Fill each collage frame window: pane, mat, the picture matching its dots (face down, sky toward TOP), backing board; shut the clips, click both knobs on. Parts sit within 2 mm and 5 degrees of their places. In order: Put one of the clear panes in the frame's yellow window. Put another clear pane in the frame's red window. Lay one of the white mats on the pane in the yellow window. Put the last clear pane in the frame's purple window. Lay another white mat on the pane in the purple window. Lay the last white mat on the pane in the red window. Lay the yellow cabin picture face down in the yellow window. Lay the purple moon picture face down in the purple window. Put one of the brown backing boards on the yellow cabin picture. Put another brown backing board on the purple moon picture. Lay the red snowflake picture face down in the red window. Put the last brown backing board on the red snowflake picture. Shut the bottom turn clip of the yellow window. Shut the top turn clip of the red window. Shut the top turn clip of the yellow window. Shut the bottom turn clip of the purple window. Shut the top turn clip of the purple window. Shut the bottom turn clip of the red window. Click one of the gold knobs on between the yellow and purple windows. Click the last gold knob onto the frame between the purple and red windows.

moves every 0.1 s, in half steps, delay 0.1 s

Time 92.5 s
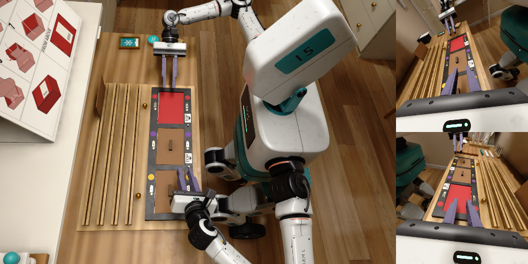C561 R492738430502553415400500498026e563698511 L508731340485551584597525502026e578695237

R432480472500500503500
R417474464500502506500
R409472460500500506500
R406472460500500506500
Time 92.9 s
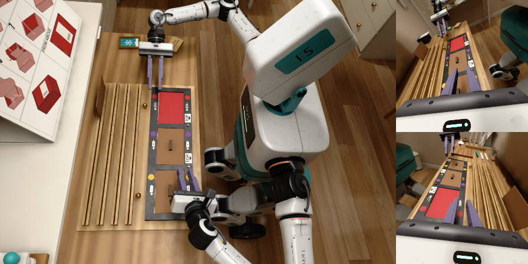C561 R476733423501553415400497497026e549699506 L508731340484551584597525502026e578696237

R406472460500502506500
R406472460500502506500e421486444
R405472462500500506500
R405472462500500506500
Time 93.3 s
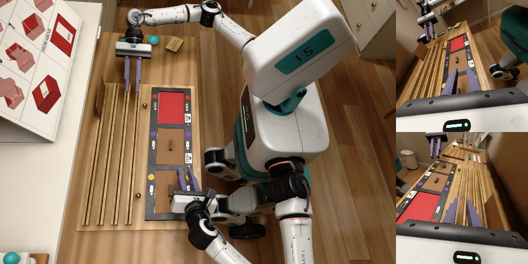C561 R456727415499553415400494497026e530698495 L508731340484551584597525502026e578696237

R407478462
R412484463
R424492468500502500500
R441498475501502499500
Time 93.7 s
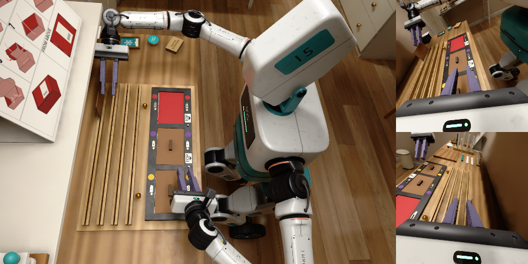C561 R436723407499552415400493496026e513695475 L508731340484551584597525502026e578696237

R460502485501502499500
R476504491501502499500
R489502496
hold
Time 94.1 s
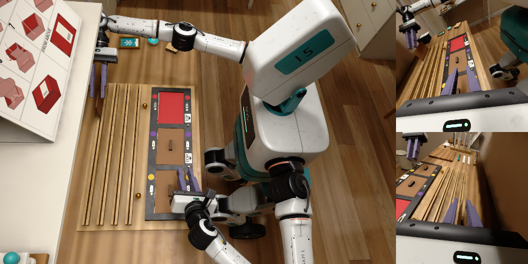C561 R429723403499553415400494497026e504692454 L508731340484551584597525502026e578696237

hold
R499502501
hold
hold
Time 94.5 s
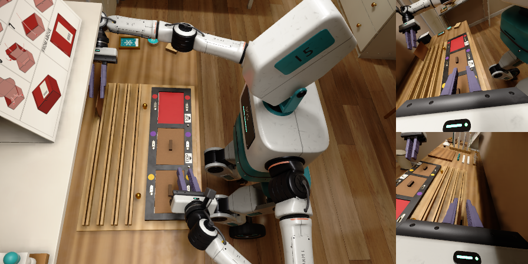C561 R429723403499553415400494497026e504692453 L508731340485551584597525502026e578696237

R501516501499500499500
R501530501
R500536503
R501530501
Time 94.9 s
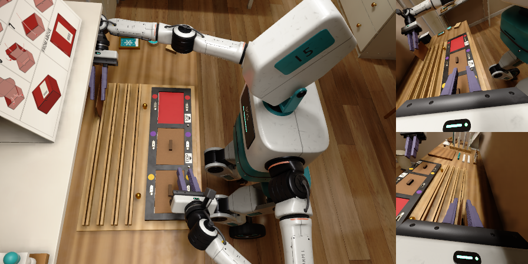C561 R429727404499553415400495497026e504694453 L508731340485551584597525502026e578696237

R501518501
hold
hold
R499500499501500499474
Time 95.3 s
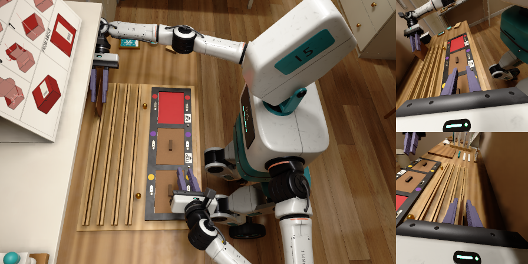C561 R429730404499553415400494497026e504696455 L508731340484551584597525502026e578696237

hold
hold
hold
hold
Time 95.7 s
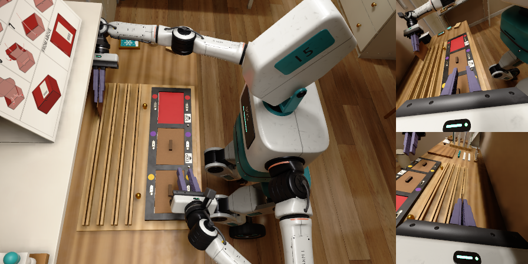C561 R429730404500553415400495497002e504696453 L508731340484551584597525502026e578696237

R500500500
R500496500
R501478501
R503458500500500503500
R511460501500500506500
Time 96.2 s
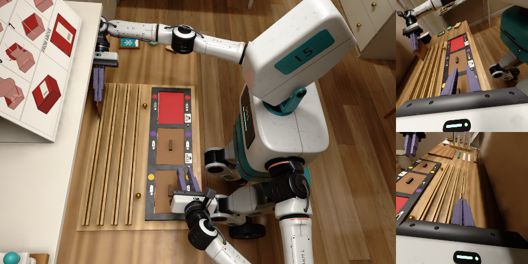C561 R429727404499553415400495498002e504695454 L508731340485551584597525502026e578696237

R520472501499500511500
R525478502498500513500
R533482501498500515500
R543490500499500523500
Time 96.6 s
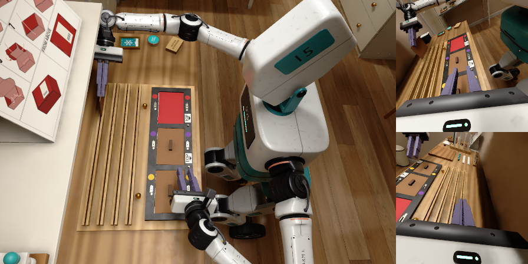C561 R433721404495553415401487498002e510694469 L508731340485551584597525502026e578696237

R555494502500500527500
R577496499500498524500e573504588
R597500495500498518500
R607504494502500514500
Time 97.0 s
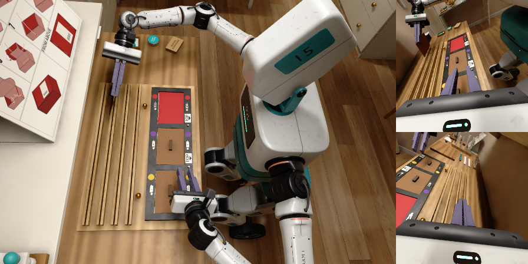C561 R447720404484551415405469499002e524696489 L508731340485551584597525502026e578696237

R608506495503500513500
R608506495505498512500
R607506494504498510500
R604506494504498510500
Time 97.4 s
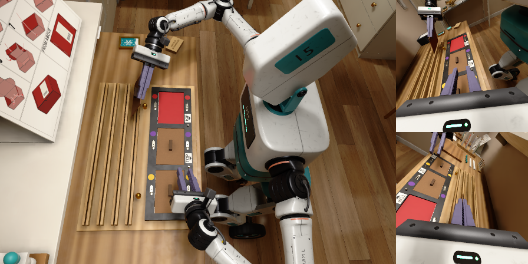C561 R470721403478551417409459499002e542696503 L508731340485551584597525502026e578695237

R600506495504498510500
R584504495502500509500
R564502497501500507500
R543502497501498504500
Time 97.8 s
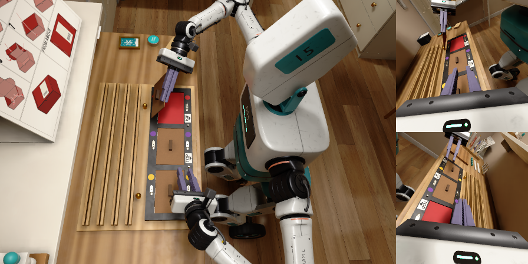C561 R490722402473551418412452499002e559696510 L508731340485551584597525502026e578695237

R527502497
R513502499
R504500499500500500500
R500500500
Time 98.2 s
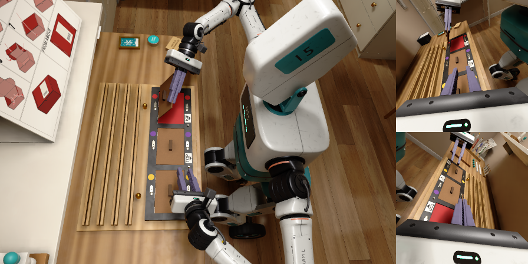C561 R495722402473551418413451498002e565695511 L508731340485551584597525502026e578695237

hold
R500502500
R506516500501500501500
R511530501
R511532501
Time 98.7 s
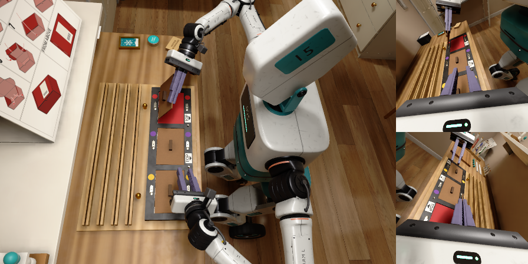C561 R495724402473551419413450498002e565696511 L508731340485551584597525502026e578695237

R507526499
R502516496499500501500
R496506496499498501500
R493502501494496500500
